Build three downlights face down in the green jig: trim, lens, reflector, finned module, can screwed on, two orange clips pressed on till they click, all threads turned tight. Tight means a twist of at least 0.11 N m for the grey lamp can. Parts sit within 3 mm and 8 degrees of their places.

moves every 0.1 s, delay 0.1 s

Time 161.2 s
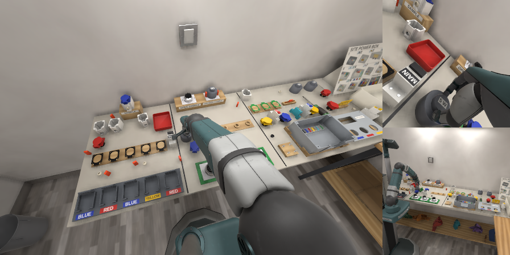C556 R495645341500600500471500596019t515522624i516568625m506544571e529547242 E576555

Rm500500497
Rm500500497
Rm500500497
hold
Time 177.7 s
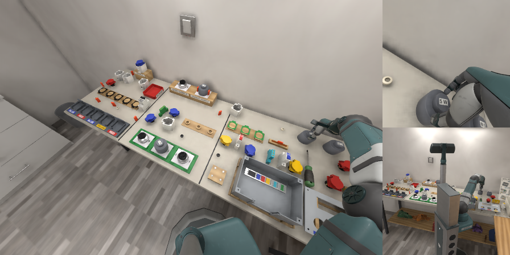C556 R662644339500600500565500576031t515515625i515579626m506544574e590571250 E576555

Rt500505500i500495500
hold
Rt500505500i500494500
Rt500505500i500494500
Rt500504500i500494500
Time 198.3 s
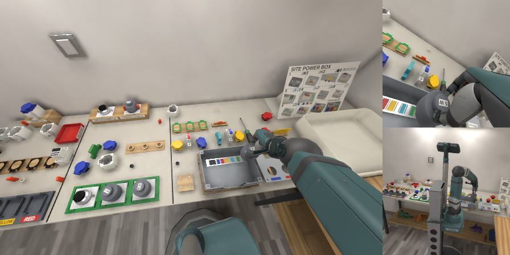C556 R566620305500600500523500597019t515523624i515568625m507545563e546531198 E576555

B444500495
B440500494
B436500494
B432501494
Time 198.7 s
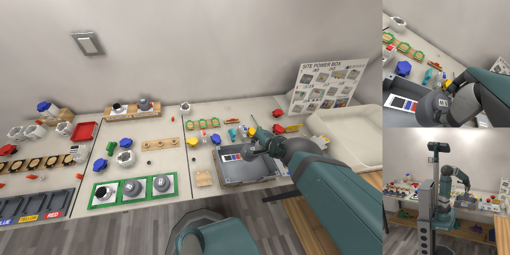C556 R566620305500600500523500597019t514522624i516568625m507545563e547531198 E576555

B429501494
B427500495
B425500495
B423501493
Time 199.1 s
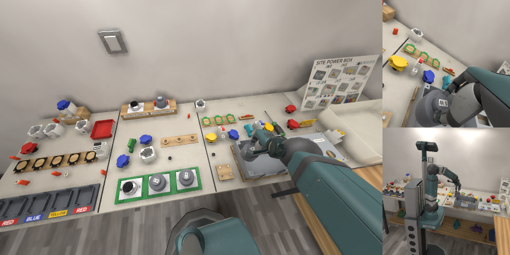C556 R566620305500600500523500597019t514522624i516568625m507545563e548531199 E576555

Rt503514497 B423501492
B422500495
B421500495
Ri501487497 B421501493
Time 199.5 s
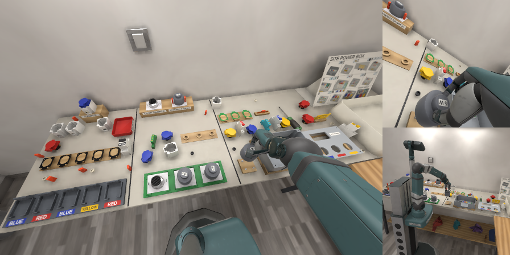C556 R566620305500600500523500597019t515522624i516568625m507545563e548531199 E576555

B422501492
B424500494
B426500495
B428500494
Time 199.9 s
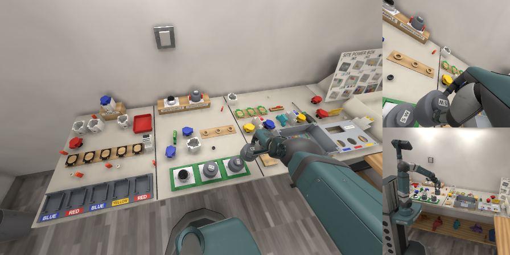C556 R566620305500600500523500597019t516523624i516568625m507545563e548531199 E576555

B430501493
B433501494
B437500495
B441500497
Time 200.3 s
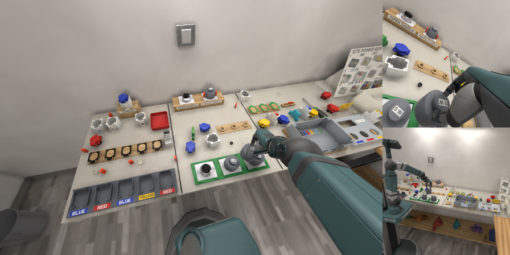C556 R566619305500600500523500597019t516523624i516568625m507545563e547531199 E576555

B445500496
B449500495
B455500496
B460500496
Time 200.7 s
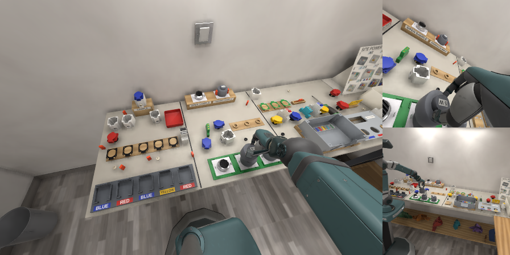C556 R566620305500600500523500597019t516523624i516568625m507545563e547531198 E576555

B465500496
B470500497
B476500498
B483500499
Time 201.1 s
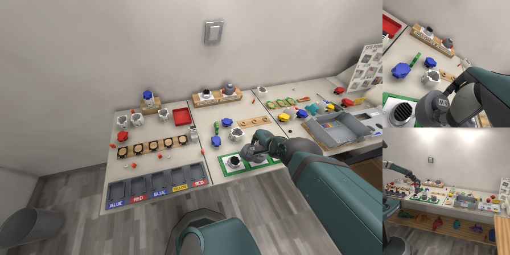C556 R566619305501600500523499597019t516523624i516568625m507545563e546531198 E576555

B489500499
B495500499
hold
hold
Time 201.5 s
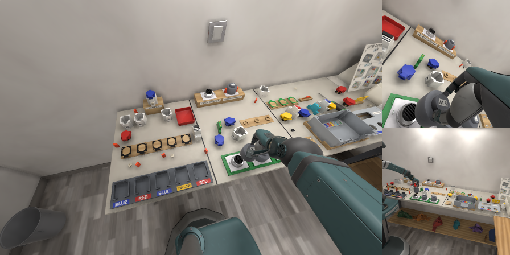C556 R566620305500600500523500597019t516523624i516568625m507545563e544531198 E576555

R491512500500498500500
R482525499500496500500
R484534499
R492535500500498500500
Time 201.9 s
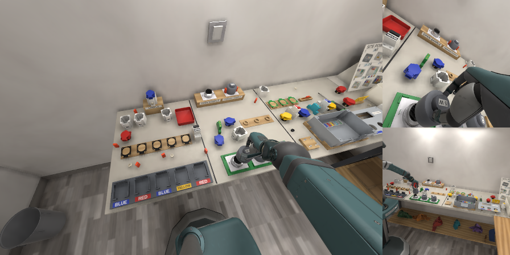C556 R562626305500600500519500598019t516523624i516568625m507545563e544531199 E576555

R496532500
R498527500
R499519500
R500513500
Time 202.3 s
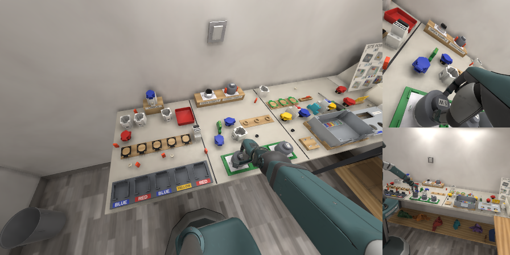C556 R560639305500600500518500598019t516523624i516568625m507545563e546532207 E576555

R500507500
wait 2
Rt501510498i501490497
Rt500504499i500497499
Rt500499500i500501500
Rt500497500i500503500
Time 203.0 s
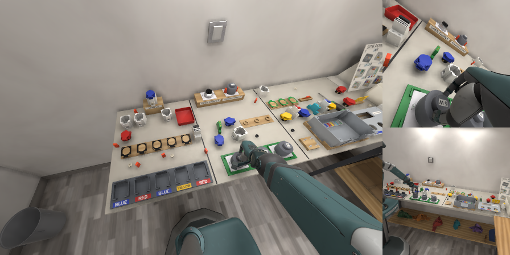C556 R560641305500600500518500598021t516521624i516569625m507545563e546532209 E576555

Rt500495500i500505500
Rt500492500i500510500m500499505
Rt500492500i500511500m500499506
Rt500495500i500510500m500500506
Rt500501500i500505500m499500506
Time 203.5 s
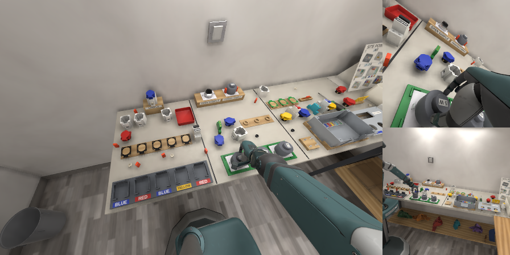C556 R560641305500600500518500598031t515514624i516577625m507544567e546532209 E576555

Ri500499500m499500505
Ri500497500m500499504
Ri500497500
Rm500500501
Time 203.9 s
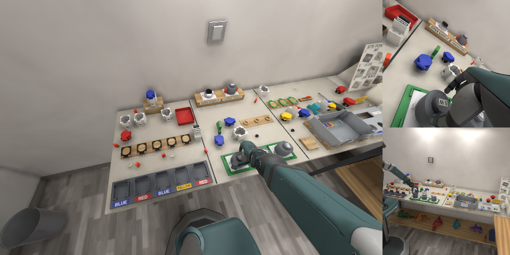C556 R560641305500600500518500598032t516515624i516580625m506543573e546532209 E576555

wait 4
R500500499
hold
hold
hold
R500488500499500500500
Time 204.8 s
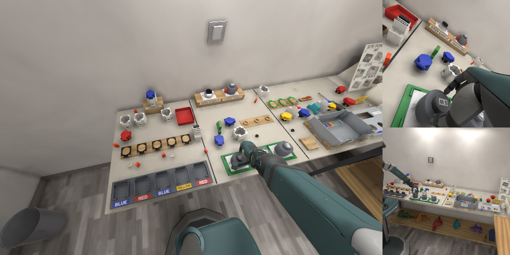C556 R560641305500600500518500598031t516515624i516579625m506544574e546532209 E576555

R500477498498500501500
R503475485493502502500
R507483472488503503500
R508492470488504503500
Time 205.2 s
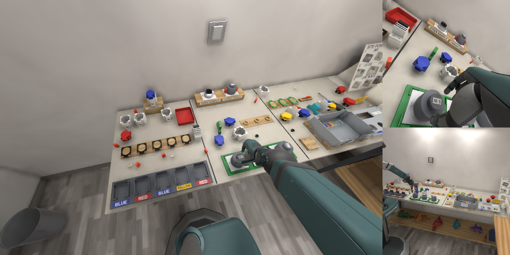C556 R561633301499600494520506598031t516515624i516579625m506544574e545531204 E576555

R507498475491503502500
R504501485495502501500
hold
R501500499499500500500
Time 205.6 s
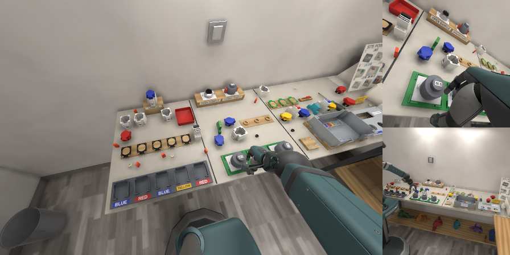C556 R563632292496599484523517596031t516515624i516579625m506544574e544531198 E576555

hold
hold
hold
Rt515506501i500510500m500500505
Rt541529493i502530495m499511532
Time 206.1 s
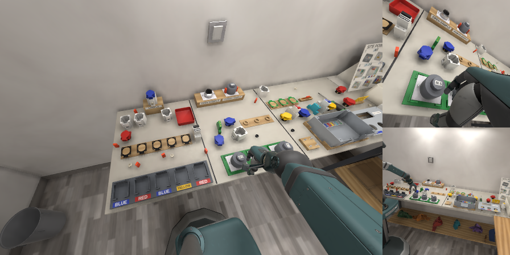C556 R563632292496598483523518596031t516515624i516579625m506544574e544531198 E576555

Rt552551477i506550484m497553551
Rt537566460i509549476m498598530
Rt505564455i509530482m500598495
R500500500t486544469i506514488m501561476
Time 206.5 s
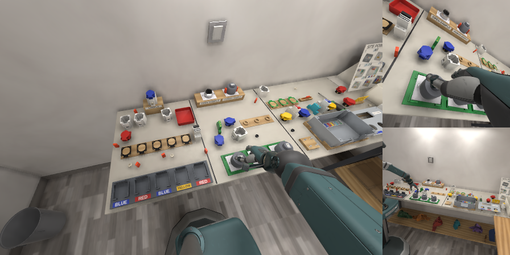C556 R563632292496598483523518596037t573571598i522632608m503614626e544531198 E576555

Rt484524482i503507493m501512492
Rt491506498i502500500m500492507
Rt495494509i502492507m500450521
Rt491484517i502478517m501406497
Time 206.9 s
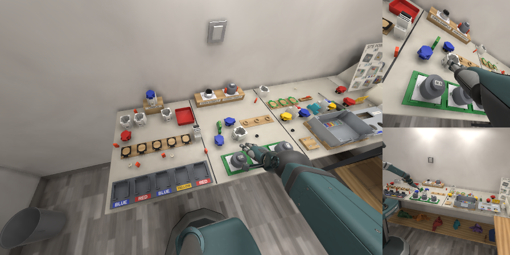C556 R563632292496598483523518596022t557603575i527639601m504641613e544531198 E576555

Rt482479517i501474517m501407456
Rt480483512m500442442
Rt486490504i500490505
Rt492497499i500495503
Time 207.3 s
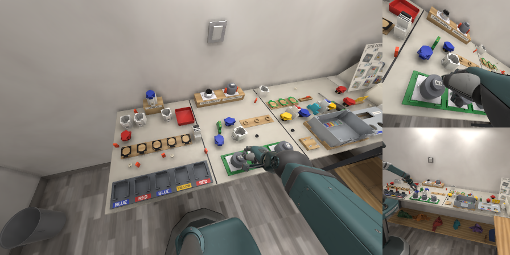C556 R563632292496598483523518596000t537582594i528613619m505540576e544531198 E576555

Rt498497501m500500493
R501501500t499497501m500501494
R505507499500502500500m500501496
R509514498500503500500
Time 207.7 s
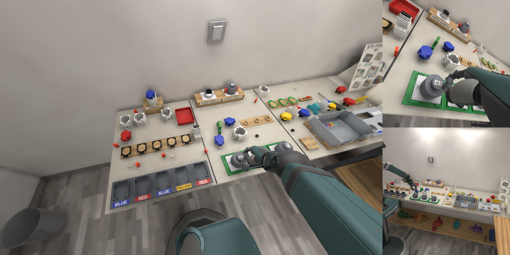C556 R564633292496598483524518595000t533579594i528610622m505540564e544531199 E576555

R508519498
R504520498
R502514491500501500500
R501506484
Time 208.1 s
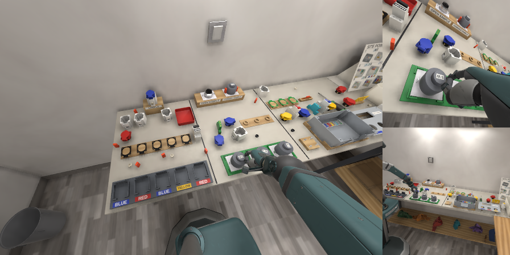C556 R566640291496598483526517595000t533578595i529610622m505540564e545531202 E576555

R497503479
R493502480i500497501
R488502484499498500500
R485502488499496500500i501496501
